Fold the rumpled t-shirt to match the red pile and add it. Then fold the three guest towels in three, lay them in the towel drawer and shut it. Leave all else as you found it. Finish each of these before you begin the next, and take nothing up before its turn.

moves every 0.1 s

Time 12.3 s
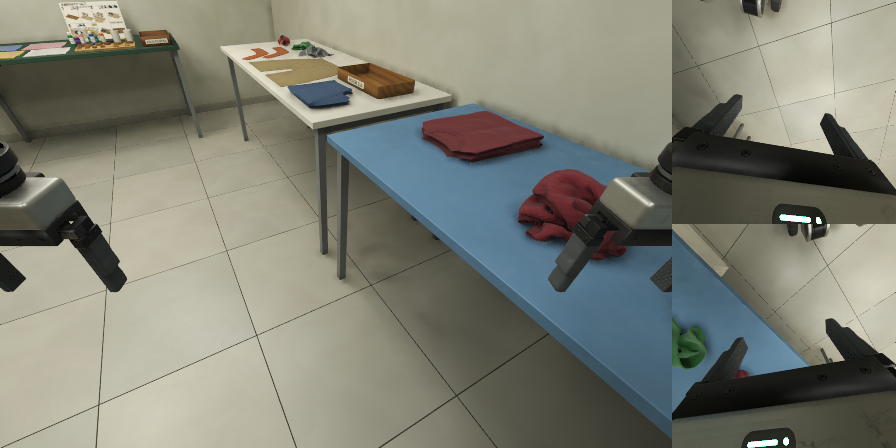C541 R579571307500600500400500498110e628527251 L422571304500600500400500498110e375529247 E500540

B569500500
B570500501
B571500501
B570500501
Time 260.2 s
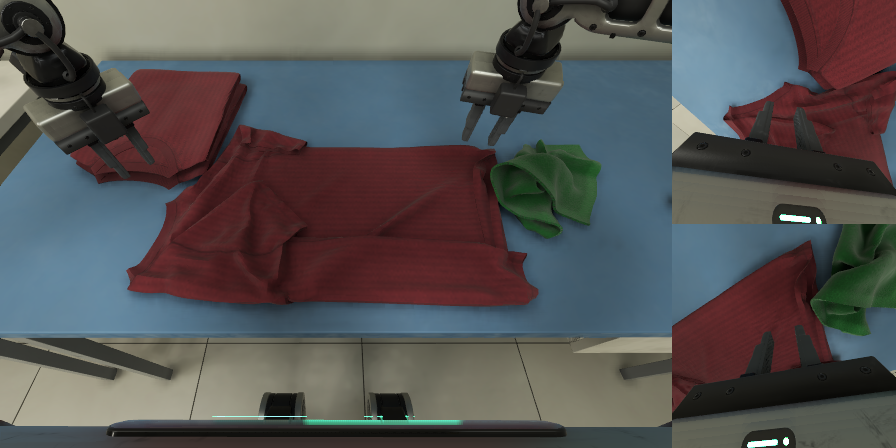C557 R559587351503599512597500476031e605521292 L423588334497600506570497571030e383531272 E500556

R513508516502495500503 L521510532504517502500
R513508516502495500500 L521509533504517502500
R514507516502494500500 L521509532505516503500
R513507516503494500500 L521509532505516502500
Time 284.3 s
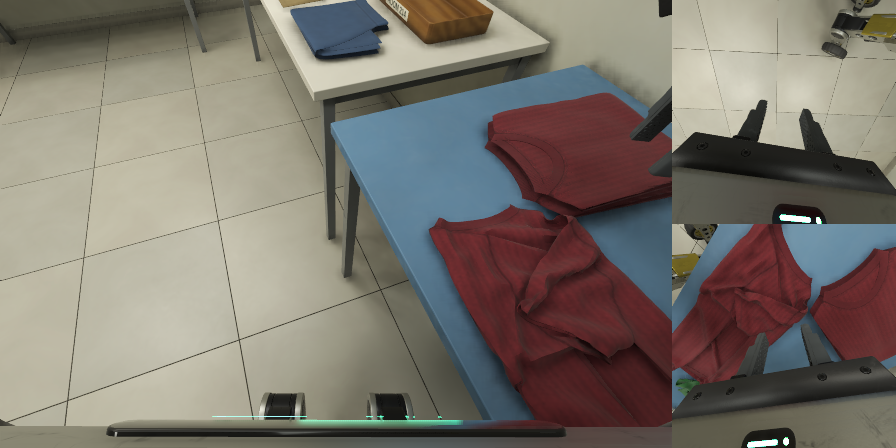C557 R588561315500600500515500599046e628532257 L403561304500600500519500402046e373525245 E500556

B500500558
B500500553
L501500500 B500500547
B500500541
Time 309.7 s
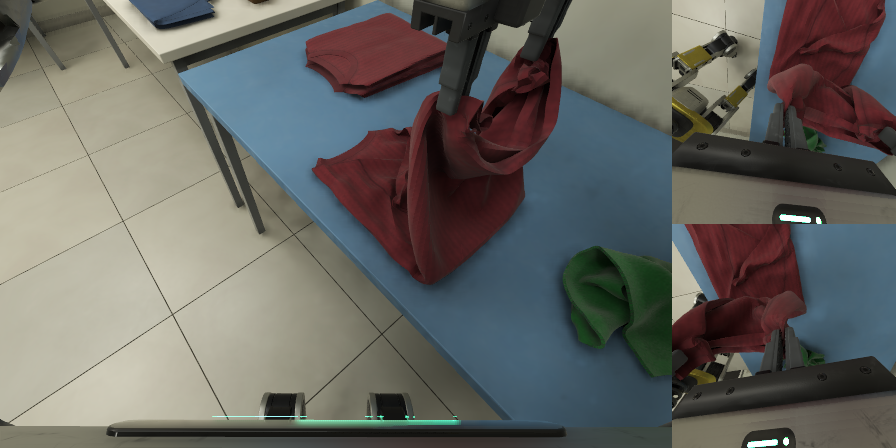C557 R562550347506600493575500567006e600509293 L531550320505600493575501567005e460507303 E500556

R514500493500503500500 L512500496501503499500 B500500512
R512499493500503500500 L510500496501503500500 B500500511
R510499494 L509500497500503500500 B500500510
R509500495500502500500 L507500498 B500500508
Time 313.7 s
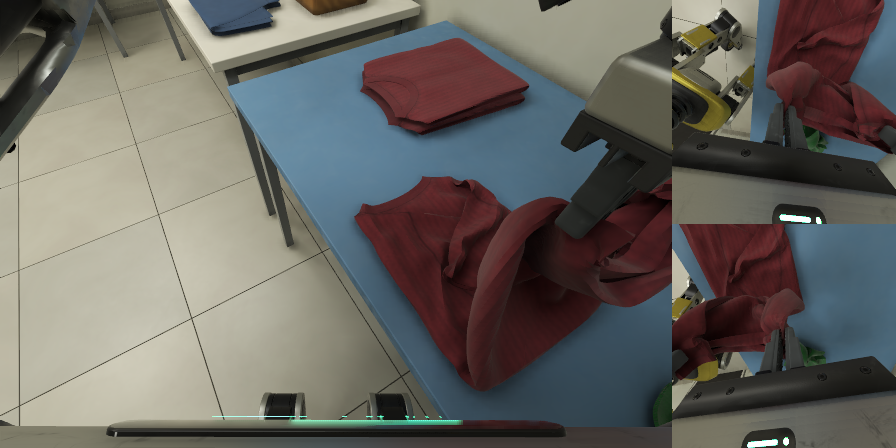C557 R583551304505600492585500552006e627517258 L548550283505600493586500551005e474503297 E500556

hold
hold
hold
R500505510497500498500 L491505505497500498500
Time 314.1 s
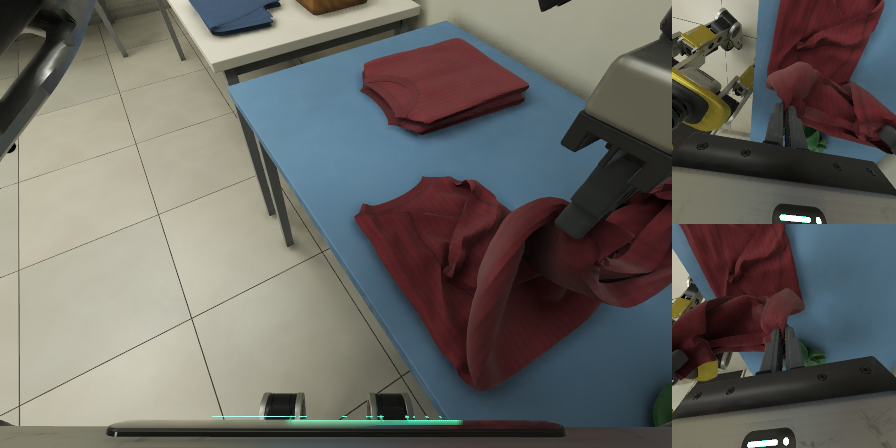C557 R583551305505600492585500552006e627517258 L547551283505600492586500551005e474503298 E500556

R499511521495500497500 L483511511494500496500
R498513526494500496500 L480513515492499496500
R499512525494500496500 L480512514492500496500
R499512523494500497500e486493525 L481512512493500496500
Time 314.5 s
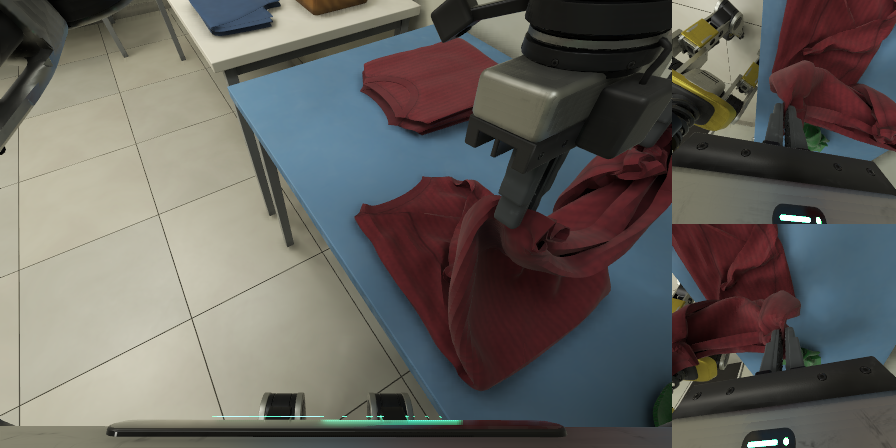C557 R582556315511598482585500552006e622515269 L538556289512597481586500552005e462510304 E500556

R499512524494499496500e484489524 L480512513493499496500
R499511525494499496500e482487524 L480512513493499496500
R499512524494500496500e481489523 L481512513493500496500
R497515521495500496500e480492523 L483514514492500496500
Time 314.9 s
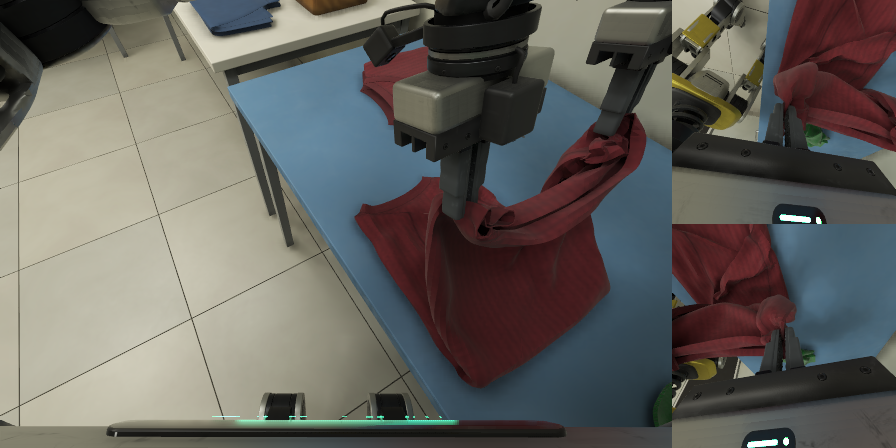C557 R582562326517595473585500552006e614511280 L530562295518594470585500552005e449518307 E500556

R495517519494500496500e478494523 L485517514491500496500
R494517518494500496500 L487518515491500495500
R493517518494500496500 L487517515491500495500
R494518518494500496500 L487517515492500495500
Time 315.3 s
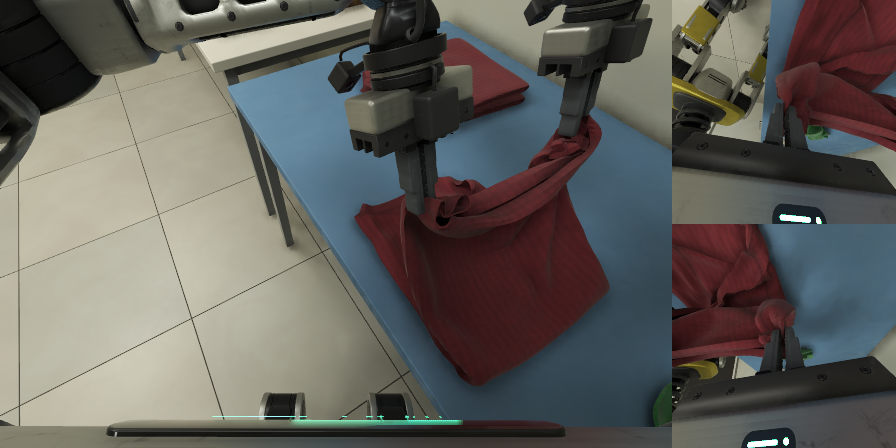C557 R579570334522590463585500552006e603510291 L523570301525587458585500552005e441529307 E500556

R494518518494500496500 L487517515492500495500
R494517518494500496500 L487517515491500495500
R494516517494500496500 L487516514492500495500
R496510510 L492510508
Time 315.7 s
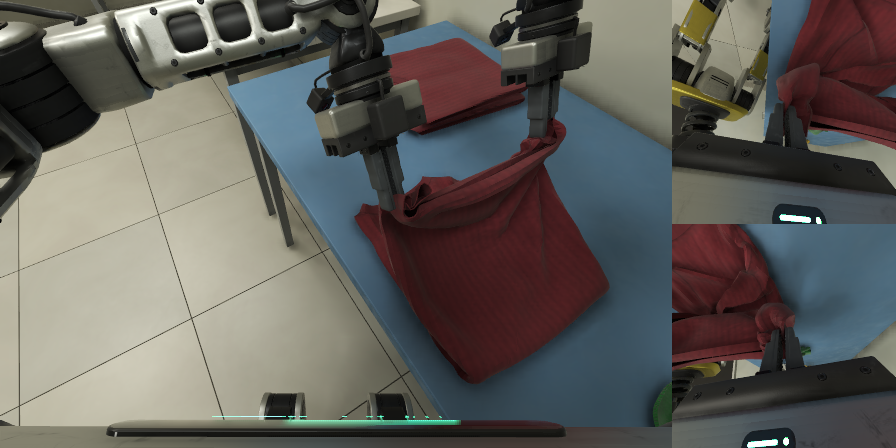C557 R576576341527585456585500552006e590516301 L518576307532580448585500552005e435537306 E500556

R499503502499499499500 L498503502499500499500
hold
R500500500
hold
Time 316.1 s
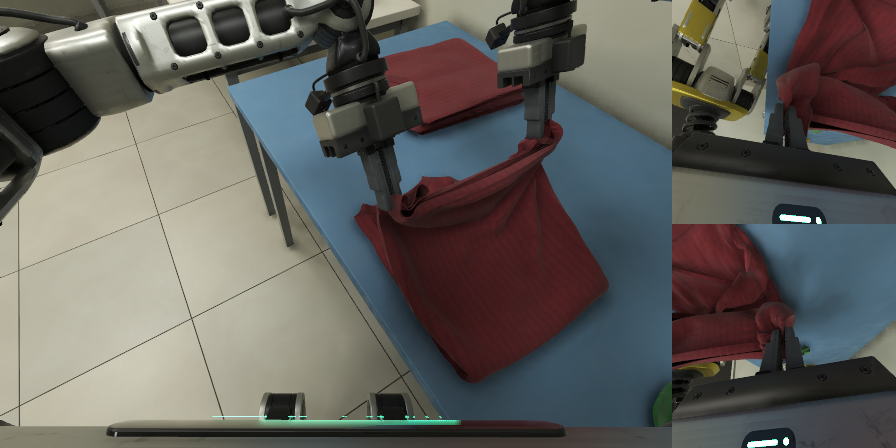C557 R576577342528585455585500553006e589517301 L518577307533579448585500552005e435538306 E500556

hold
hold
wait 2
R497508504501500501500 L497507505499500500500
R495516509502500501500 L495515509498500499500
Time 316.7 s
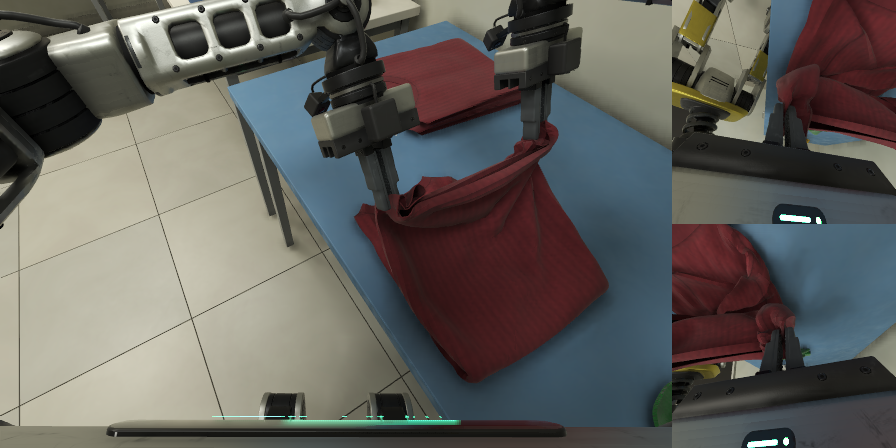C557 R575580343527585456585500553006e588518302 L517579309533578447585500552005e435539306 E500556

R493519511502500501500 L495519510498500499500
R493518510502500501500 L495518510498500499500
R494518510502500501500 L495518510498500499500
R494518510502500501500 L495518510498500499500
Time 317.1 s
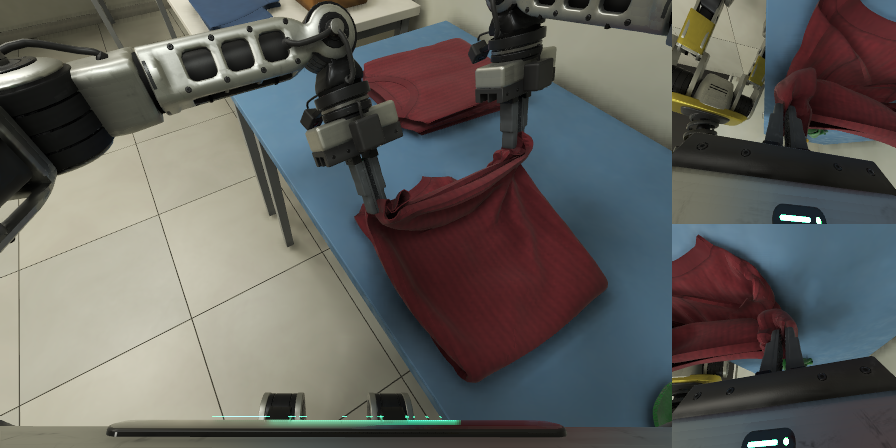C557 R572588348526587458585500552006e583523305 L515587313534576444585500552005e435543305 E500556

R493518510502500501500 L495518510498500499500
R493518510503500501500 L495518509499500499500
R494518509503500501500 L496518509
R495518507503500502500 L497517509501500500500
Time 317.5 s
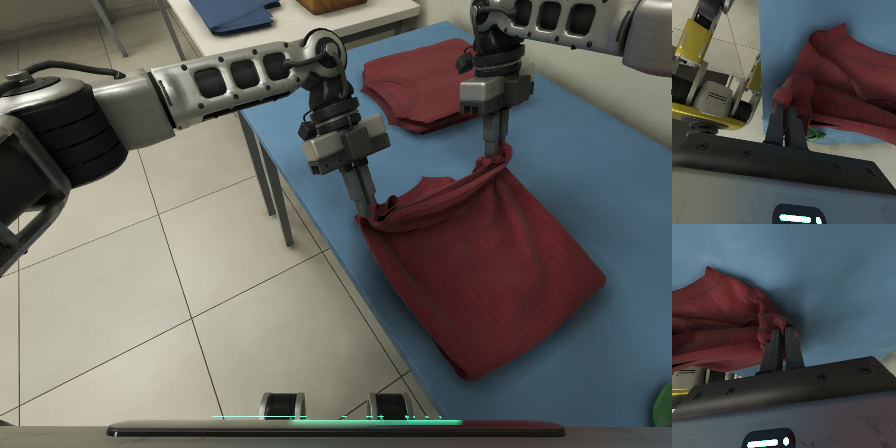C557 R569595351524589461585500552006e578528306 L513594317535574443585500552005e437547304 E500556

R495518507 L497517508501500501500
R495517507503500501500 L497518508502500501500
R494518507503499502500 L496518508502500501500
R495516506503499502500 L497516507
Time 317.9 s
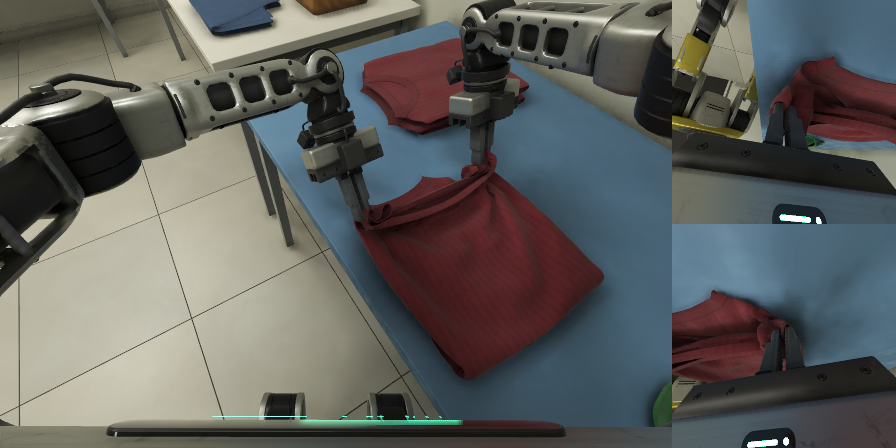C557 R567604354522591465585500553006e574533307 L511603321534576445585500552005e439550304 E500556

R497510504 L498510504501500501500
hold
hold
hold
R500500500
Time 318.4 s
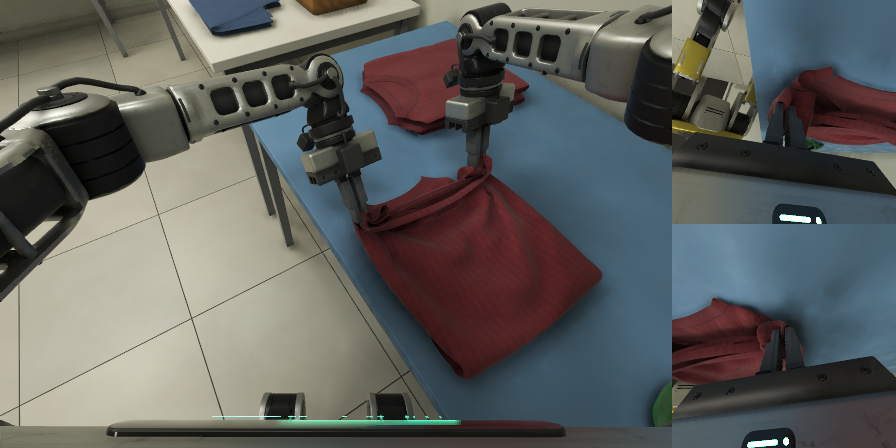C557 R566605355521591466585500553006e573534307 L511605321533577445585500552005e440550303 E500556

hold
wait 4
R497501498 L501503502
R494503497 L502505503501500500500
R493504497 L503505502502500501500
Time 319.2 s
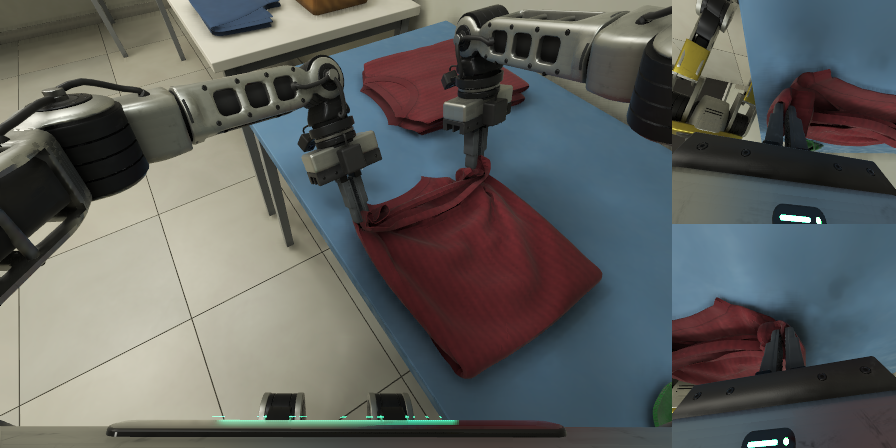C557 R565606354521591466585500553006e574534307 L511606322533577446585500552005e441551303 E500556

R492504497 L503505502
R492504497 L503505503501500501500
R493504497500501500509 L503506503501500501509
hold
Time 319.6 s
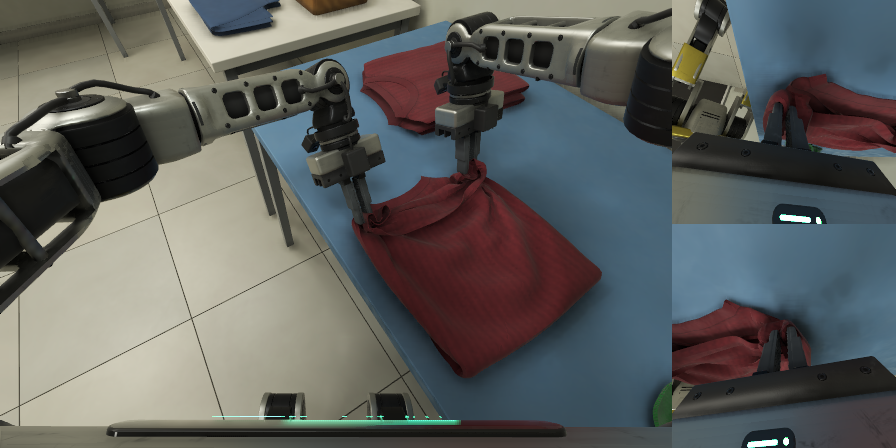C557 R562608353521591466585500552015e573535307 L512608323532579447585500552014e443551303 E500556

R499501499
hold
hold
hold
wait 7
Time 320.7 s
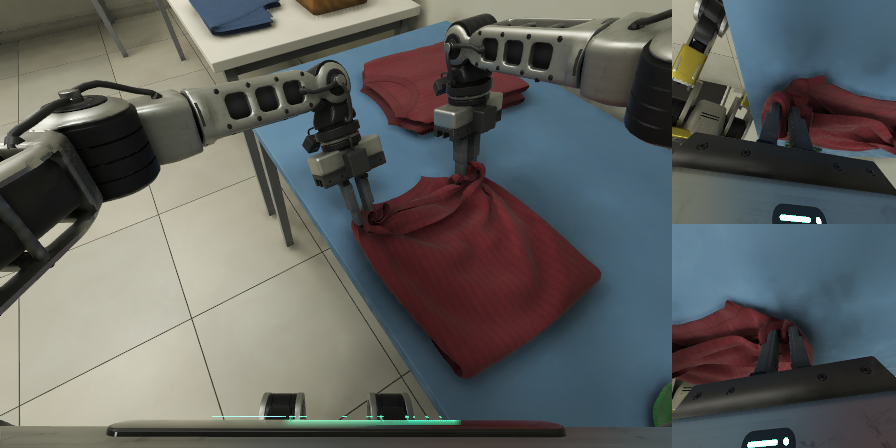C557 R562608353521591466585500552015e573535307 L513608323532579447585500552014e444551303 E500556

hold
hold
hold
hold
hold
hold
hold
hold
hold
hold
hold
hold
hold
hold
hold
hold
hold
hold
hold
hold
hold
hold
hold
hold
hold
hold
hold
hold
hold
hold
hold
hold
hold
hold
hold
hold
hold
R500500500500500500515 L500500500500500500514
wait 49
R500499501 L500500501
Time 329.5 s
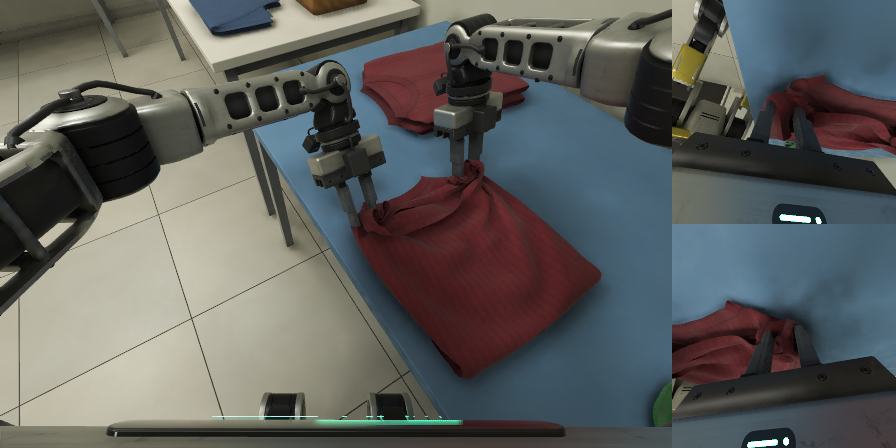C557 R562608353521591466585500552030e573535307 L513608323532579447585500552028e444551303 E500556

R498495503501500501500 L498496504
R497491505503499502500 L495492508
R497489506504500502500 L494490510
R496489506504500502500 L494490509
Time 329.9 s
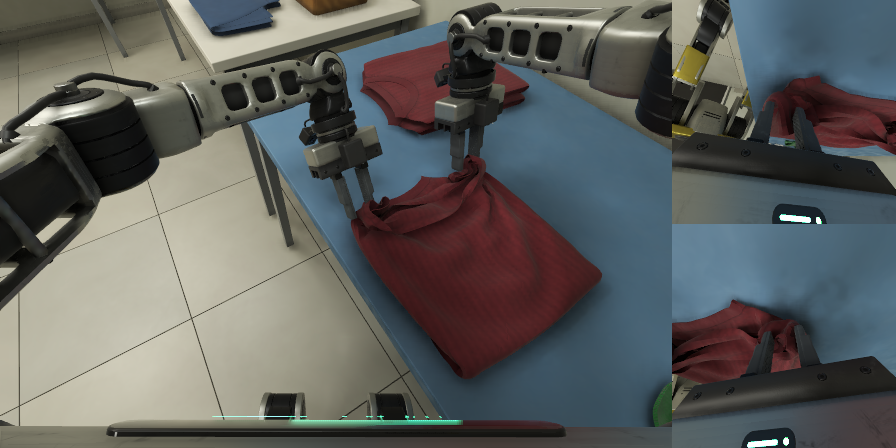C557 R561605354519593469585500552030e575533307 L511605326532579447585500552028e444549304 E500556

R496489506504500503500 L495490509
R497489505504500503504 L495490509501500500505
R500487501505502503500 L499487506505504501500
R503484496507504503504 L501485503508508503506
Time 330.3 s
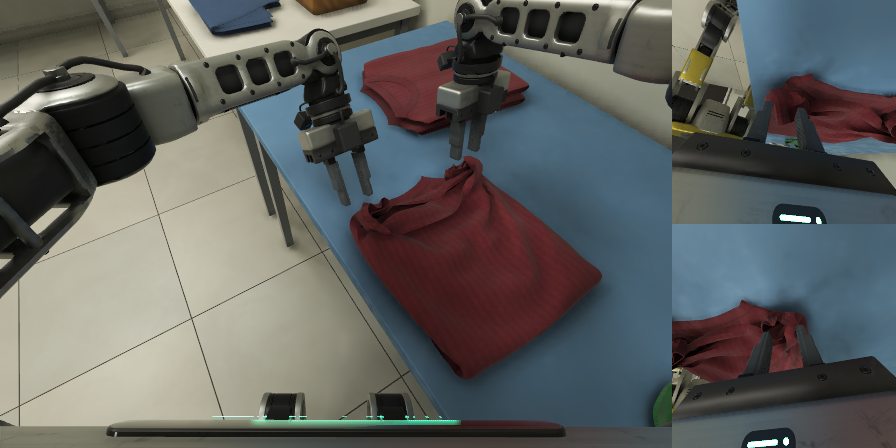C557 R559599356515596475586500552034e580528306 L509601330530581449586499550033e444546305 E500556

R505482493507505503500e529480487 L503483501509509504500
R504482492507505504504 L503483501510509504504
R503483492507504504500 L503483502510509504500
R504482493507504504504 L503483502510509504504
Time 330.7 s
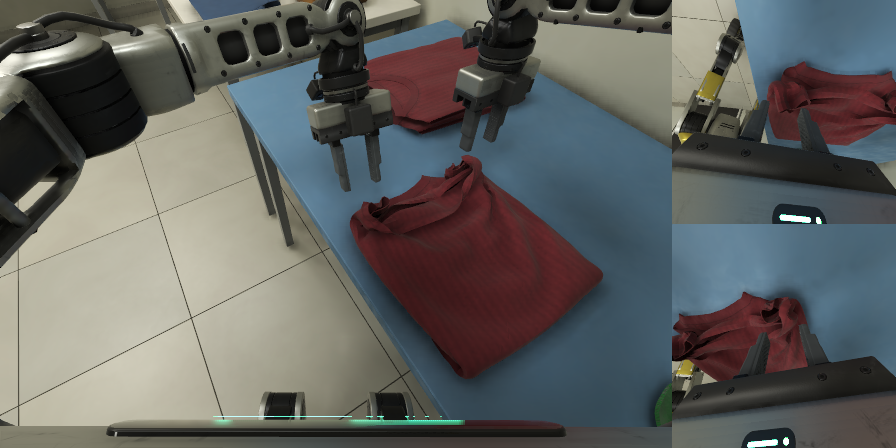C557 R561591353508599486589499545042e592520300 L510592331518589458593498538041e445538307 E500556

R504482493507505504500 L503484502510509503500
R504483493507505503504 L503483502509508503505
R504483493507504503500 L504482502509508504500
R504483494506504503500 L504484502509508504500
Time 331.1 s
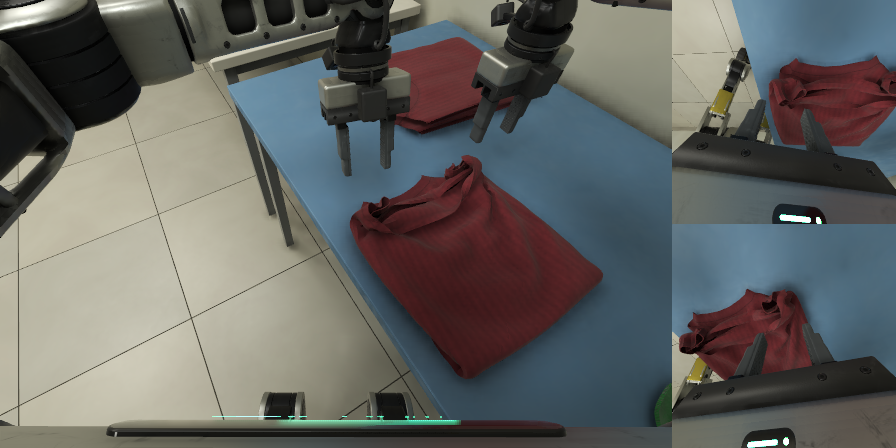C557 R563583350502600497592499539050e602516293 L512585331508595470597499525050e447531307 E500556

R503490496504502502500 L502491501506505502500
L500497500
hold
hold
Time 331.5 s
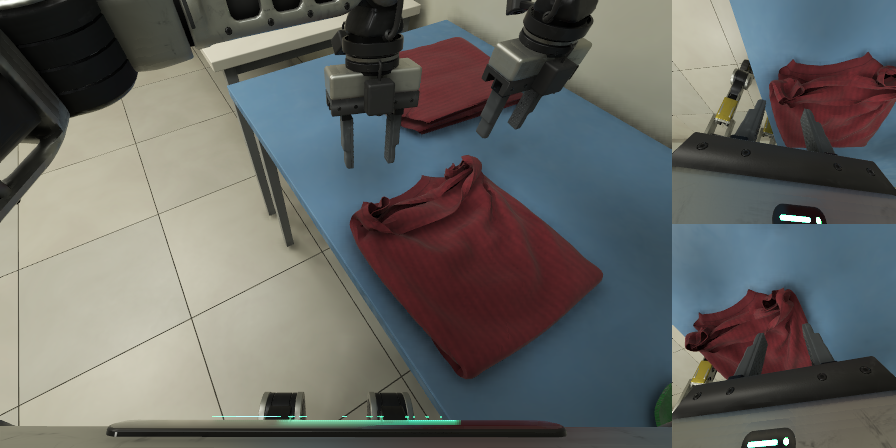C557 R564580349500600500593500537050e605515290 L512582332505597475598500520050e448529307 E500556

R501507491500498500492 L508506488504496501491
R501514482500495500484 L516512476509491503482
R502517479500494500500 L519514471511489504500
R502517479500494500476 L519514471511489503492
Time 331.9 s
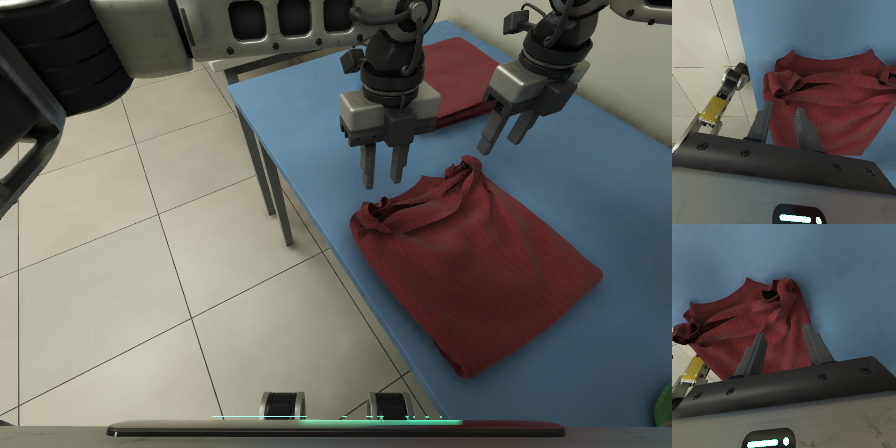C557 R564585343500600501590499543050e609517288 L518586323503599486595501531032e448528307 E500556

R502517479499494500500 L518514472510489503500
R502517481499494500500 L517515473509489503500
R502521485500496500500 L513520479506492502500
R502525489500497500500 L508525486502495501500
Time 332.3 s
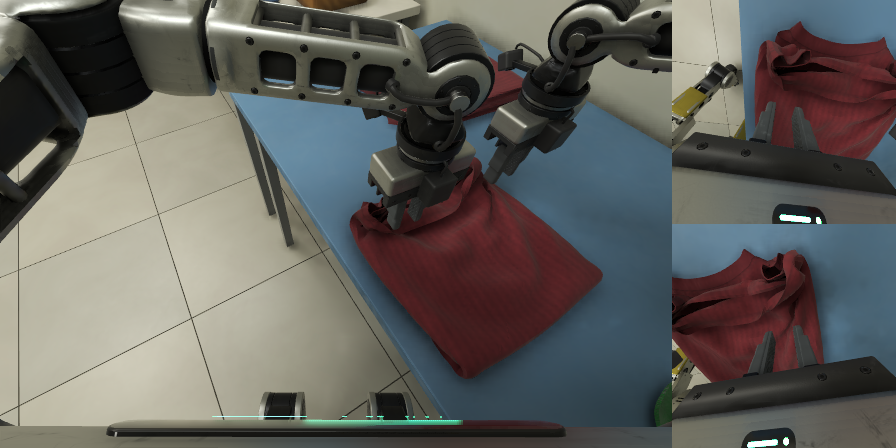C557 R565594335500600500587500550026e613520284 L525594312500600500589500545024e454529307 E500556

R502526492e502507499 L506527490500496500500
R502525493500498500500e501507500 L505527491500497500500
R499520499e498505503 L502521497500498500500
R496516506 L498515504
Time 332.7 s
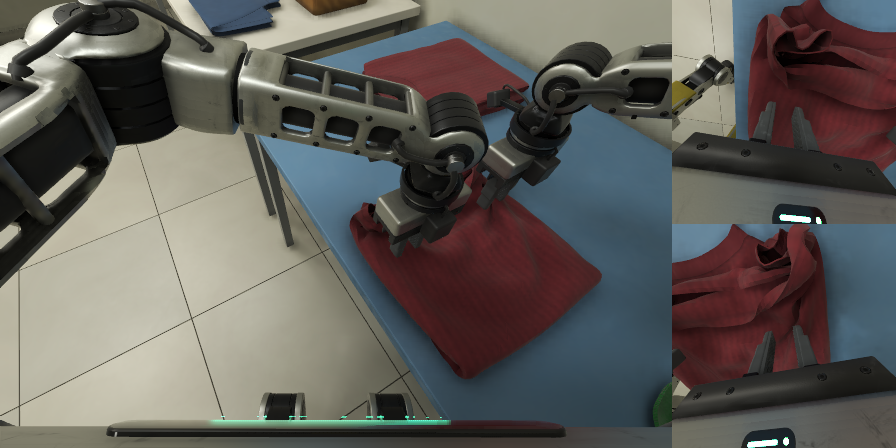C557 R566605332500600500585500553026e613523284 L527605309499600500587500549024e457535306 E500556

R494513510 L495512508
R494512510 L494511509
R494508512 L493507512
R492504515 L491503515
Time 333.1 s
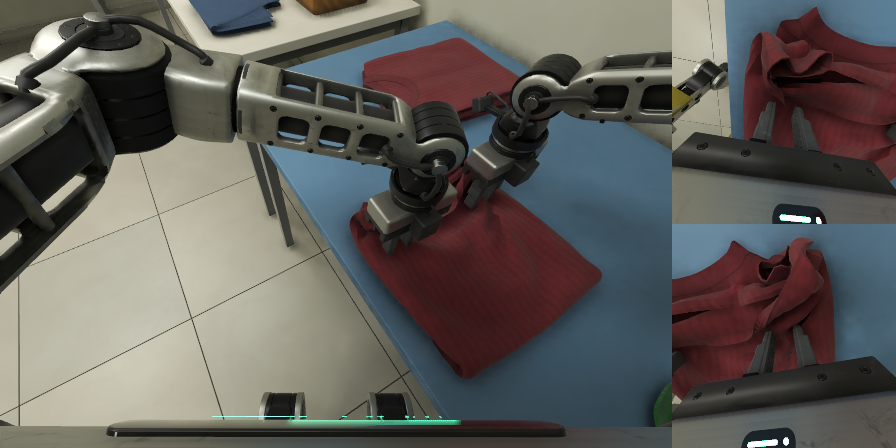C557 R563610337500600500585500552026e608526289 L525610313500600500587500549024e455537306 E500556

R491501517 L490501517
R491502517 L490501517
R492502516 L490502517
R492502516 L490502517
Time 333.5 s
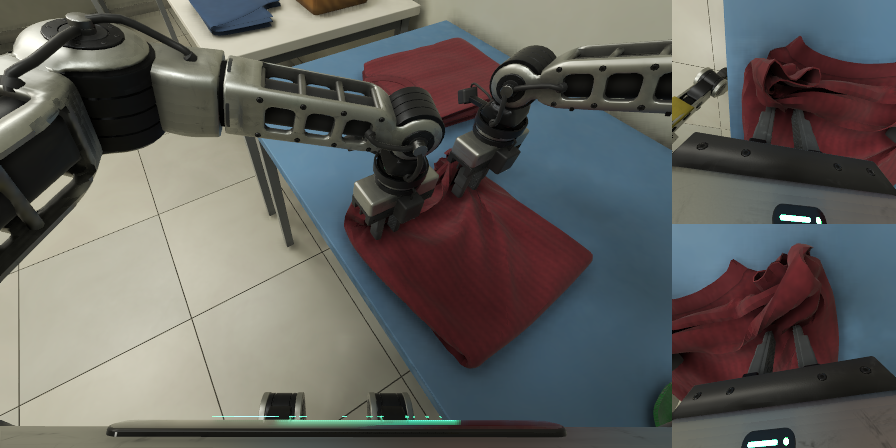C557 R559611344501600500585500553026e602527294 L520611321500600500587500549024e452537306 E500556

R492502517 L490502517
R491502517 L490502517
R491502516 L490501518
R492502516 L490501517
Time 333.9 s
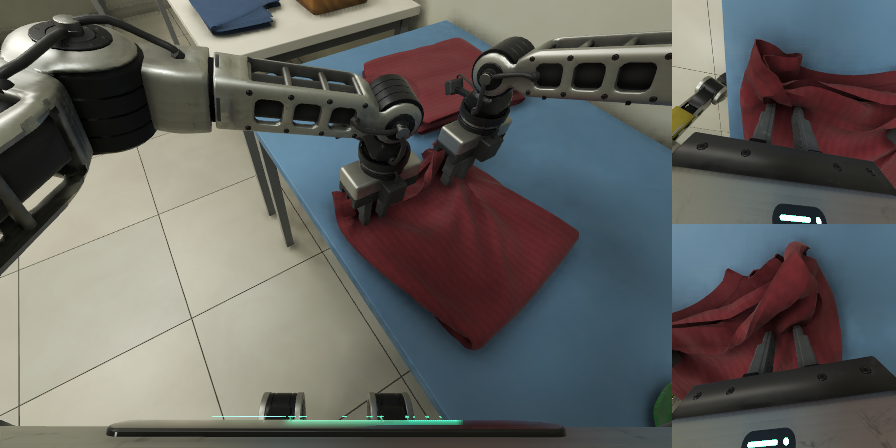C557 R555611351500600500585500553026e596529298 L515611328500600500587500549024e449538307 E500556

R493502515 L490501517
R492502515 L490502517
R492501516 L490502517
R492501516 L490501517
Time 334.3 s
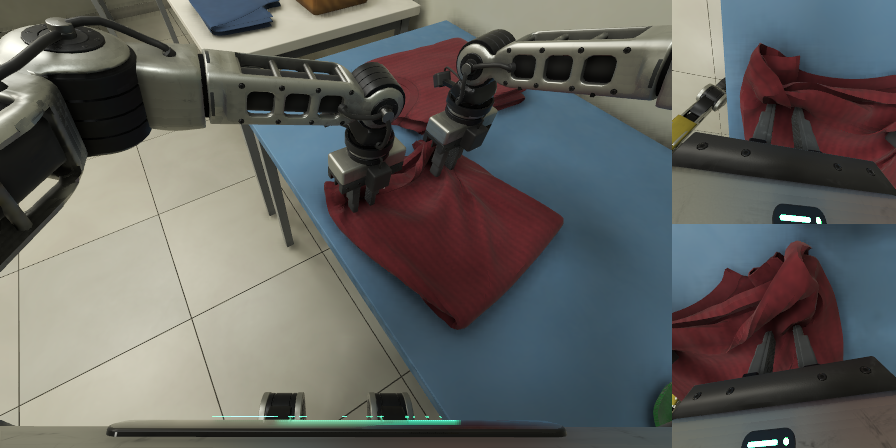C557 R552612358501600500585500553026e589531302 L511612336500600500587500549024e448538307 E500556

R492502515 L490501517
R492500515 L491499516500501500500
R494486511500501500500 L492487514500503500500
R496471505500502500500 L493474511500505500500
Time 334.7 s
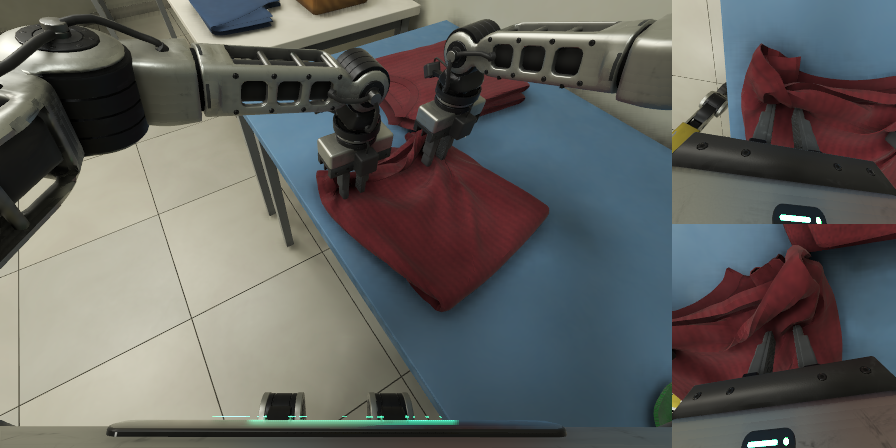C557 R549611364501600500585500552026e582532305 L507611342500600500588500548024e447537307 E500556

R496464503501502500500 L495468510500506500500
R497465502500503500500 L495468509500507500500
R501468499500506500500 L498471504500510500500
R506471495500508500500 L501474499500512500500
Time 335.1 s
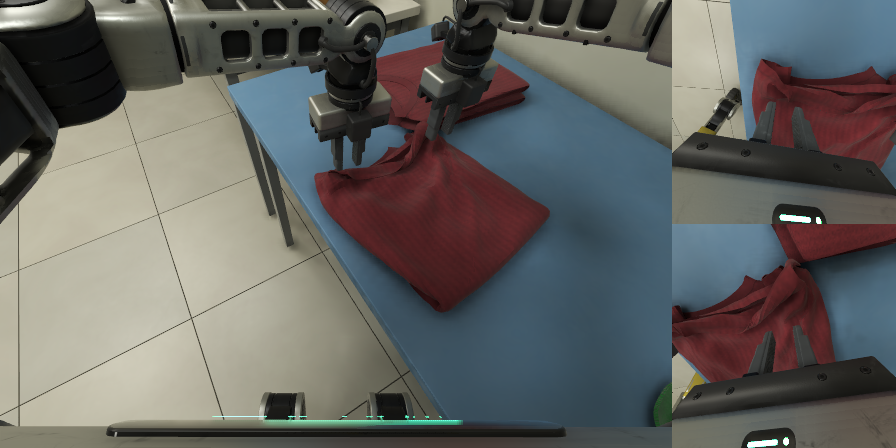C557 R548594365500600500588499547026e584524304 L505596346500600500593500537024e445530307 E500556

R509472494500509501500 L502474497500512500500
R509472495500510501500e510481494 L502474497500513500500
R509473494500510500500e509482494 L502474496500513500500
R508475494500509500500 L502476497500511500500
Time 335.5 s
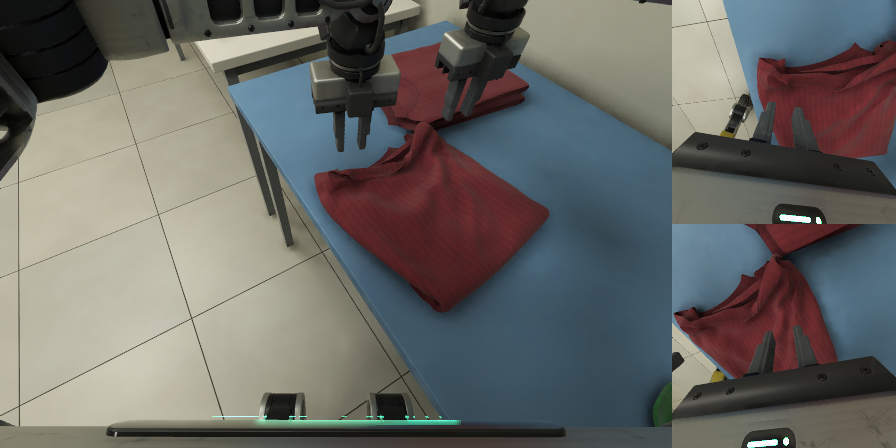C557 R551582362500600501594500533026e589517301 L505584344500600500598500518024e444524307 E500556

R505484497499505500500 L501486498500507500500
hold
hold
L500500501
